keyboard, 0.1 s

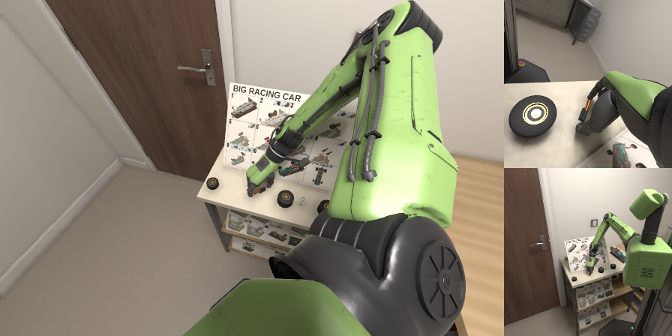R 28 564 342, 0 100 0, -87 0 -49, 39, tips 15 10 125, 15 84 126, 6 44 74, -10 40 66. Base. Head -38 52. Camera 579, 0 79 61, 100 0 0

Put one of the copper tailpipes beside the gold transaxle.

> x1 thumb 0 2 0
